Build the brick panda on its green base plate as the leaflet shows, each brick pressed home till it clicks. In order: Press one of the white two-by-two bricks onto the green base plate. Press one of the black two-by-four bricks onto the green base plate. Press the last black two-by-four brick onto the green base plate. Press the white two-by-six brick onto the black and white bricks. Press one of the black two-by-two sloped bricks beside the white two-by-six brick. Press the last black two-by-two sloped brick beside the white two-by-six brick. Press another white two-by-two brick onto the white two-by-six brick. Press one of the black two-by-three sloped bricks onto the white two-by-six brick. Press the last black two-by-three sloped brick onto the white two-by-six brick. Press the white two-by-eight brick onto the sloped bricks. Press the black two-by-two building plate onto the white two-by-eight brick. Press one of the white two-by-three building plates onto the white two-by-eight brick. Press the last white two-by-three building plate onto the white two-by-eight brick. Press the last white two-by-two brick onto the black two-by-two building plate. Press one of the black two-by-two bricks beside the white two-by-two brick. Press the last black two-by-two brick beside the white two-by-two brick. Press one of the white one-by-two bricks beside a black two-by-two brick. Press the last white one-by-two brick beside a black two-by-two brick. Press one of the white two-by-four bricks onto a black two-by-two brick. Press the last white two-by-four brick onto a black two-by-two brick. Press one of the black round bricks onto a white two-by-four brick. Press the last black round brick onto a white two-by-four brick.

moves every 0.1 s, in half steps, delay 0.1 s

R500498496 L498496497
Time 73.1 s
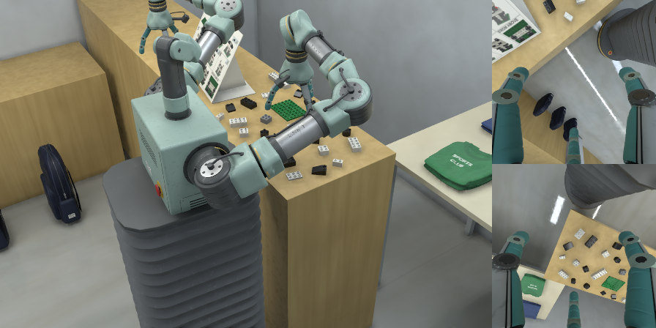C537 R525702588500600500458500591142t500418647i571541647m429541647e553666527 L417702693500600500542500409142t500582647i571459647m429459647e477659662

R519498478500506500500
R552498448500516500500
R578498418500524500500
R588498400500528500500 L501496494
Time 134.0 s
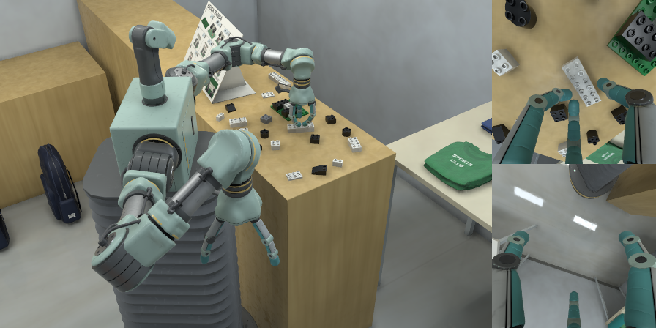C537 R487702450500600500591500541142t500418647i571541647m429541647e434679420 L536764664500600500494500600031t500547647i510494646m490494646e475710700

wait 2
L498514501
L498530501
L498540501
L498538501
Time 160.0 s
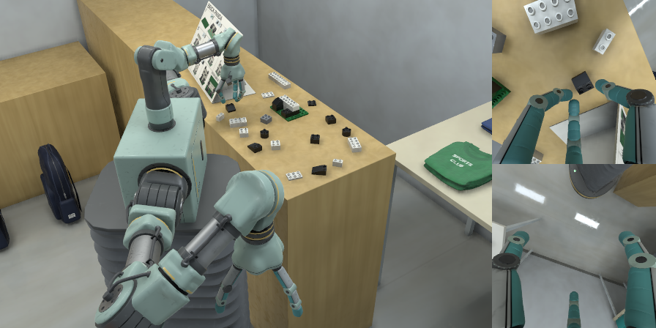C537 R496702419500600500591500541142t500418647i571541647m429541647e443679388 L474764712500600499408500461029t500545646i510494646m490494646e417709672

hold
hold
L499514498
L499530498
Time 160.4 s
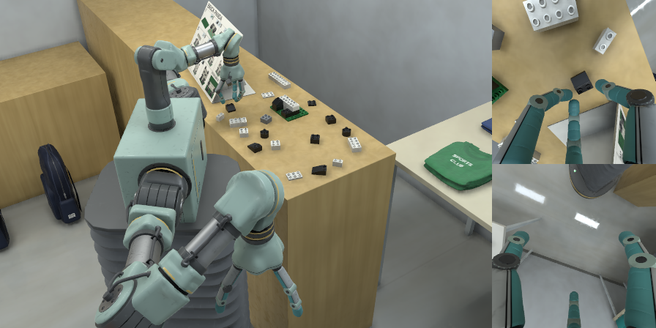C537 R496702419500600500591500541142t500418647i571541647m429541647e443679388 L474764713500600500408500460029t500545646i510494646m490494646e417709672

L499542498
L497538499
L497526499
hold
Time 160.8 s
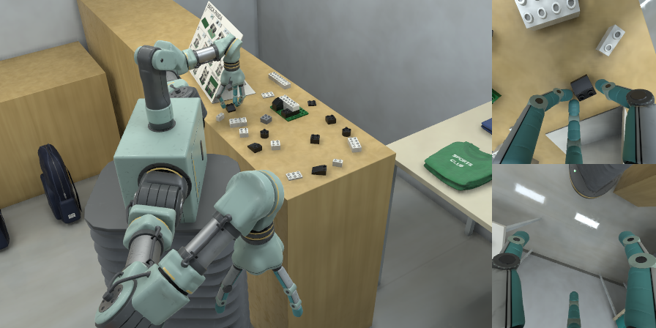C537 R496702419500600500591500541142t500418647i571541647m429541647e443679388 L474770713500600500408500460029t500545646i510494646m490494646e417711672

hold
hold
Lt500496500i501500500
Lt500489500
Lt500489500
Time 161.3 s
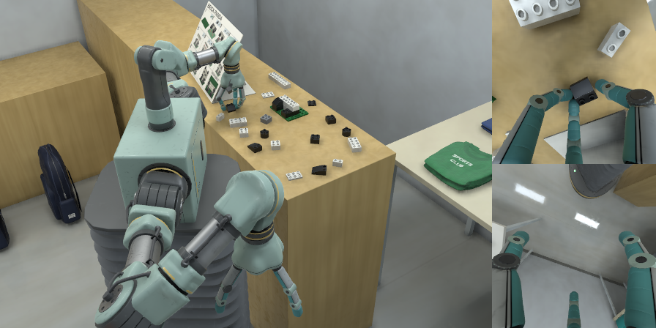C537 R496702419500600500591500541142t500418647i571541647m429541647e443679388 L474772712500600500408500460029t500545646i510494646m490494646e417712672

Lt500489500
Lt500494498i489507494m510507494
Lt500486495i479514485m521514485
Lt500478491i472518477m528518477
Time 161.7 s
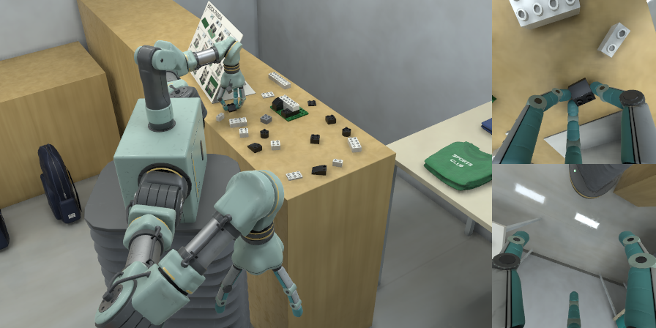C537 R496702419500600500591500541142t500418647i571541647m429541647e443679388 L474772712500600500408500460024t500537647i509493646m491493646e417712672

L499492498500502500500t500476491i477515480m523515480
L509468495500512500500i476515481m524515481
L523444487500524500500
L553438475500544500500t500476492
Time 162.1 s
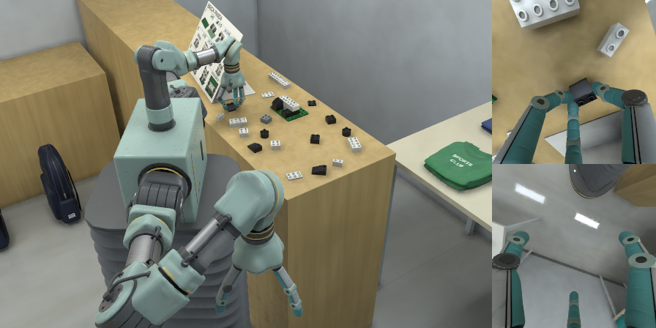C537 R496702419500600500591500541142t500418647i571541647m429541647e443679388 L474771712500600500408500462018t500537646i505496644m495496644e417711672

L582448462501564502500i476515480e554470518
L605462451501580502500
L614472446500588500500
L614478446500592500500
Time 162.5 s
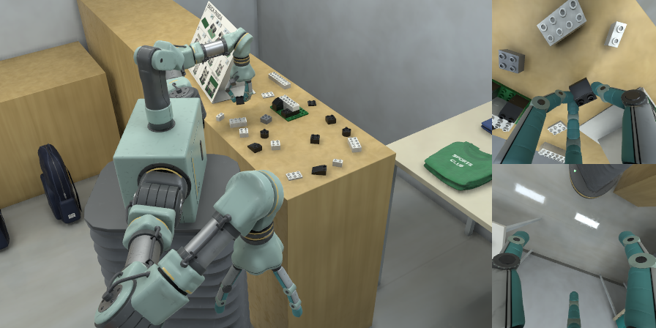C537 R496702419500600500591500541142t500418647i571541647m429541647e443679389 L489761706499600500400499500018t500537646i505496645m495496645e428705676

L612480447499592498500
L612482447500592500500
L612480447499590498500
L605484451500584500500
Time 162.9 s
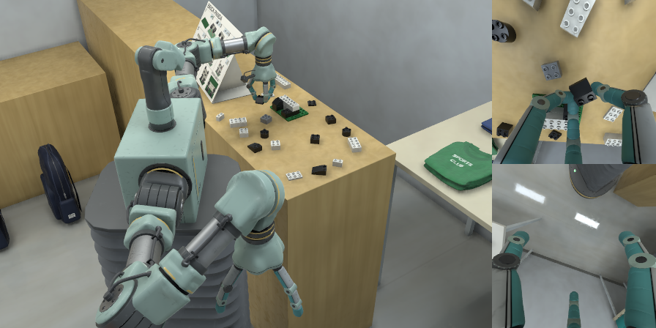C537 R496702419500600500591500541142t500418647i571541647m429541647e443679389 L506759698500600500411500546018t500537646i505496645m495496645e439701677

L594490455500572500500
L572502465502556499500
L548512476501542497500
L525512486501524497500
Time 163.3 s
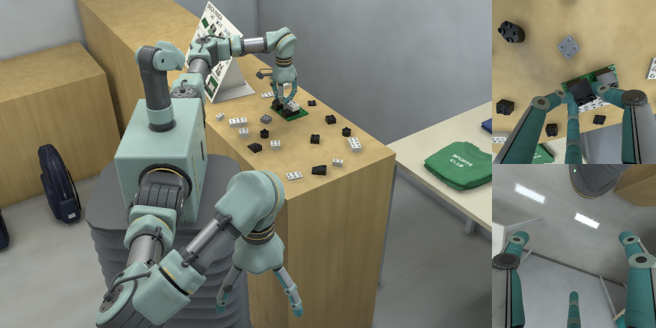C537 R496702419500600500591500541142t500418647i571541647m429541647e443679388 L525758690500600500443500582018t500537646i505496645m495496645e456699677

hold
hold
L497496499500500500500
hold
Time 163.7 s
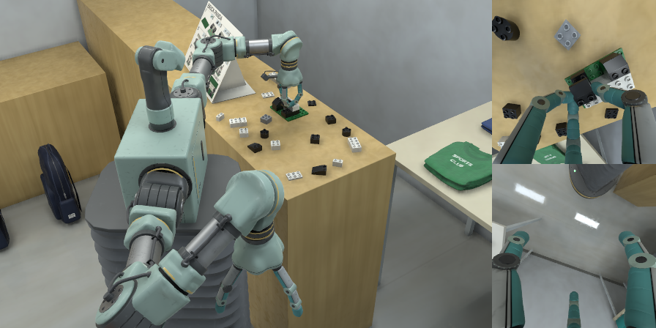C537 R496702419500600500591500541142t500418647i571541647m429541647e443679388 L527759689501600500449500586018t500537646i505496645m495496645e457699677

hold
L497500499
L497506499503498501500
L496518500
L497526499
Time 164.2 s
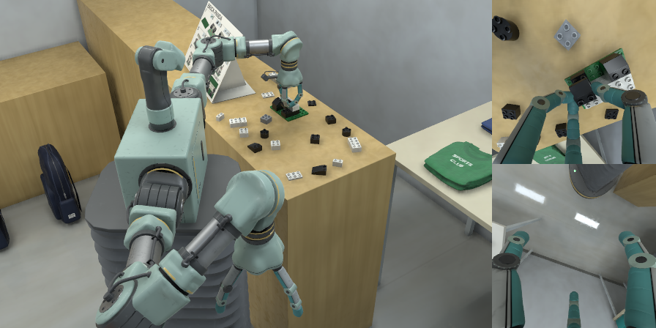C537 R496702419500600500591500541142t500418647i571541647m429541647e443679388 L527760689500600501449499586018t500537646i505496645m495496645e457699677

L498524501
L500518500
L500510500
L500506500
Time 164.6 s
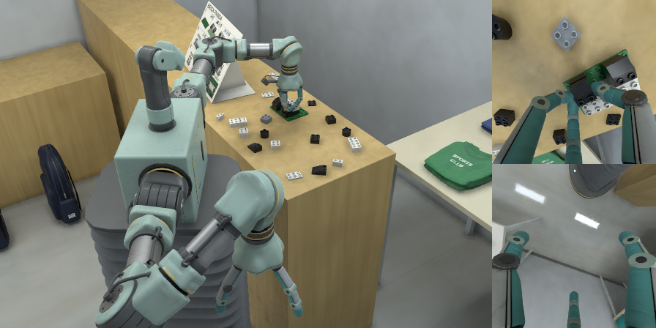C537 R496702419500600500591500541142t500418647i571541647m429541647e443679388 L527764689500600501449499586018t500537646i505496645m495496645e458699677

L497502499
L497500499
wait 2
L497506499498500501500
L496512500
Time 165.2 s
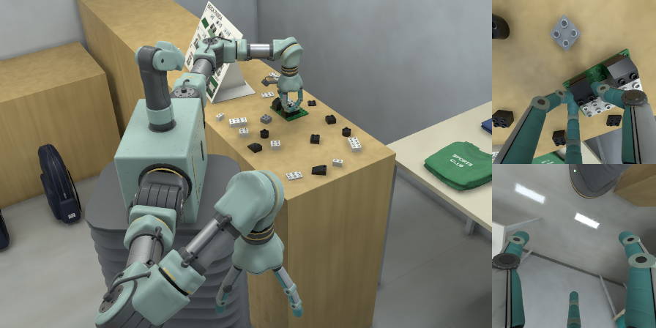C537 R496702419500600500591500541142t500418647i571541647m429541647e443679388 L527765689500600502449499586018t500537646i505496645m495496645e458700677

L496516500497500499500
L494520501
L494518501497500499500
L496514500
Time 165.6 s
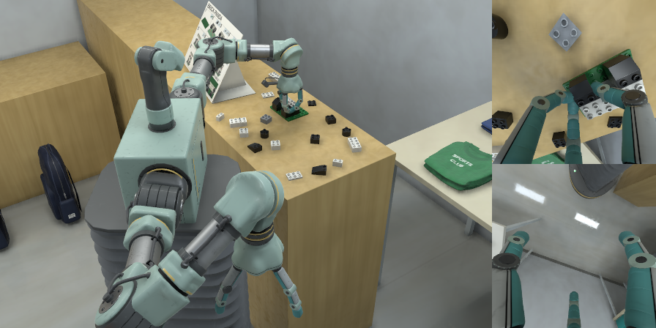C537 R496702418500600500591500541142t500418647i571541647m429541647e443679388 L527766689500600501449499586018t500537646i505496644m495496645e458700677

L497508499498500501500
L500500496501500502500
hold
L500500496
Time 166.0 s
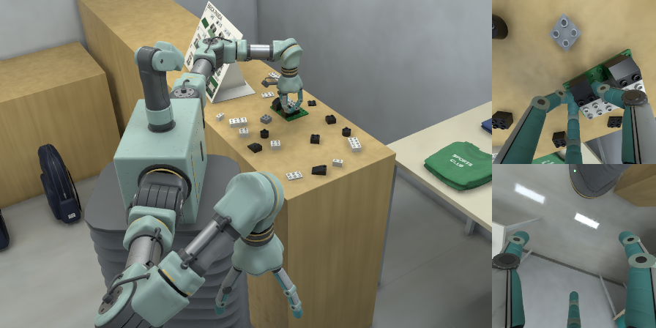C537 R496702418500600500591500541142t500418647i571541647m429541647e443679388 L527766689500600501449499586018t500537646i505496644m495496645e458700677

hold
hold
hold
Lt500511500i505498502m495498502
Lt500517499
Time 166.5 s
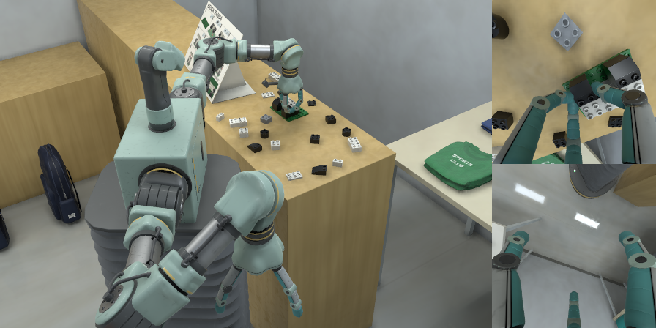C537 R496702419500600500591500541142t500418647i571541647m429541647e443679388 L527766689500600502449498586019t500539646i506496645m495496645e458700677

Lt500517499
Lt500509499
Lt500496501
Lt500492501
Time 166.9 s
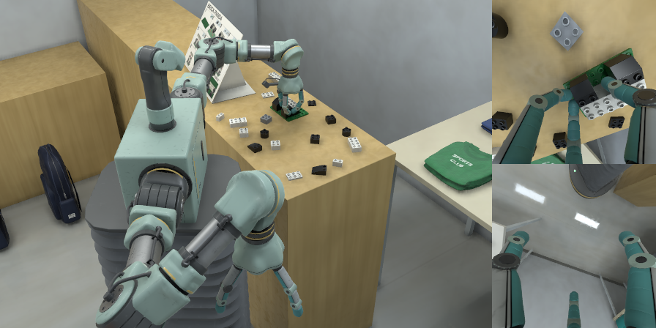C537 R496702419500600500591500541142t500418647i571541647m429541647e443679388 L527767689500600501449499586035t500553645i510494646m490494646e458700677

Lt500492501
hold
hold
hold
L496466497500502500500
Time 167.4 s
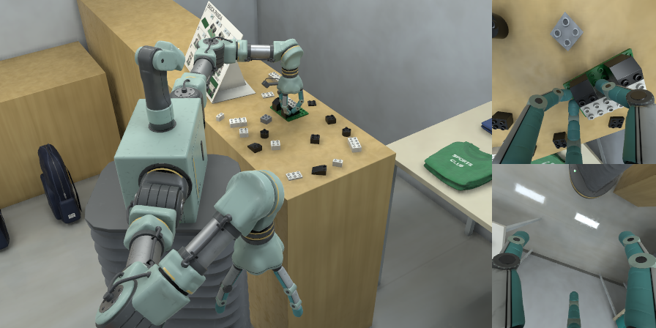C537 R496702419500600500591500541142t500418647i571541647m429541647e443679388 L527767689500600501449499586030t500545646i510494646m490494646e458700677

L491440491500504500500
L463432475500510500500
L432450455500516500500
Re502502499 L407476439500524500500e409512505
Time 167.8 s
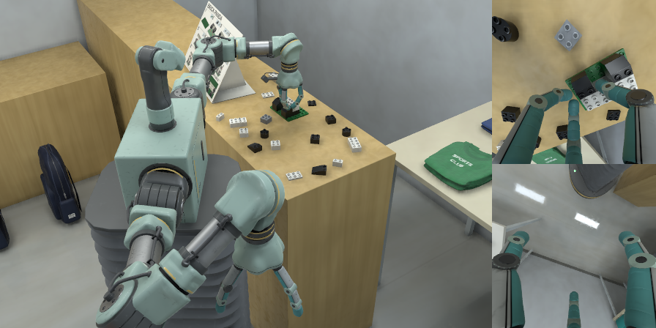C537 R496702419500600500591500541142t500418647i571541647m429541647e443679388 L526760688500600501451499587029t500545646i510494646m490494646e456699677

L397494434500528500500e402520500
L395506430497532499500
L396512432498532501500
L396514432498532501500
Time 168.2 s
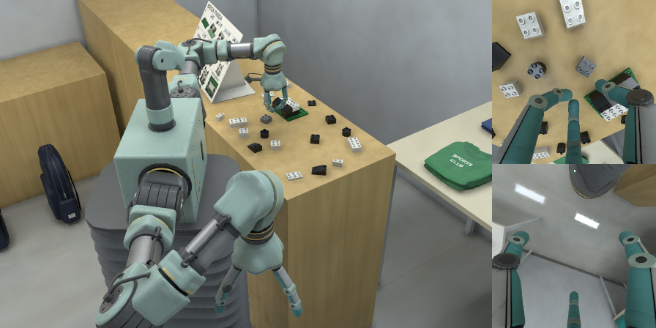C537 R495702419500600500591500541142t500418647i571541647m429541647e443679388 L510757677500600502465499594029t500545646i510494646m490494646e439702677

L399512433498532501500
L405514436498530501500
L417516445498526501500e425512480
L437522460498520501500
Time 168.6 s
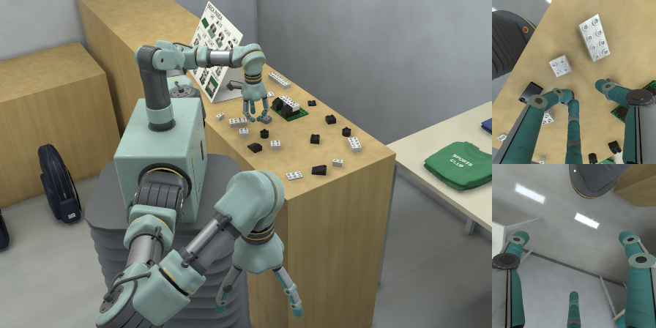C537 R496702419500600500591500541142t500418647i571541647m429541647e443679388 L493760666501600501483499599029t500545646i510494646m490494646e423703675

L457524471498514501500
L476520486498508501500
hold
hold
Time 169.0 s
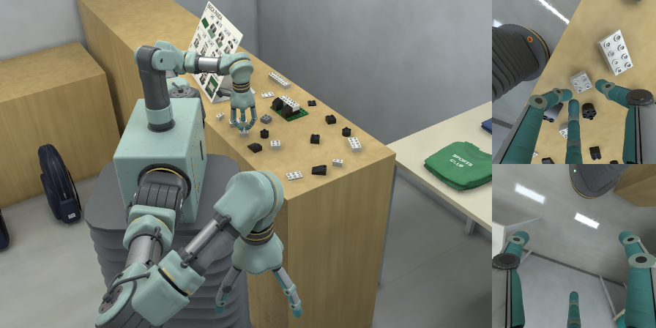C537 R495702418500600500591500541142t500418647i571541647m429541647e443679388 L484764660500600501493499600029t500545646i510494646m490494646e415705672

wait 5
L498498501
hold
hold
L498516501
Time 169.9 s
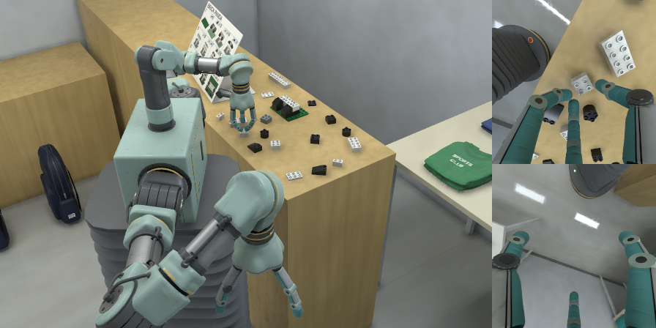C537 R496702419500600500591500541142t500418647i571541647m429541647e443679388 L484764660500600500493500600029t500545646i510494646m490494646e414705672

L498530501
L498542501
L499538498
L499526498
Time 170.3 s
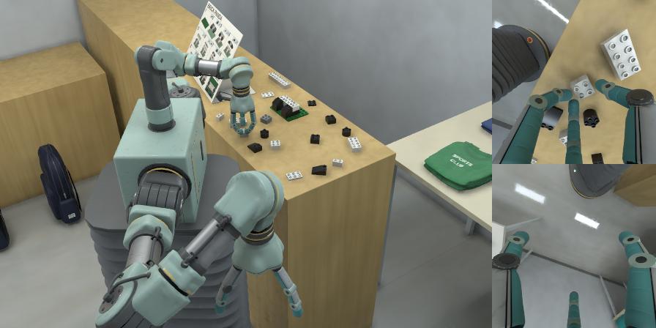C537 R496702418500600500591500541142t500418647i571541647m429541647e443679388 L484768660500600500493500600029t500545646i510494646m490494646e415706672

hold
hold
hold
Lt500496500
Lt500488500
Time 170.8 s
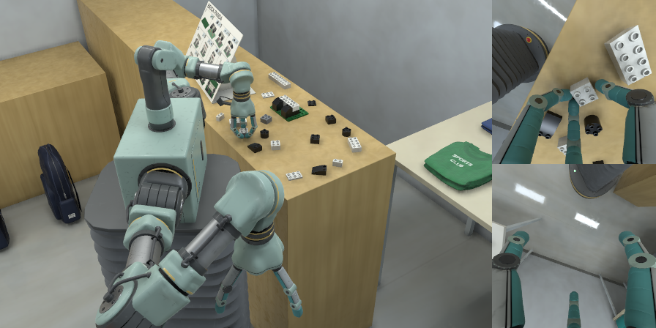C537 R496702419500600500591500541142t500418647i571541647m429541647e443679388 L484772660500600500493500600029t500545646i510494646m490494646e415706672

hold
Lt500492500
Lt500494498i489508494m511508494
Lt500486495i479514485m521515485
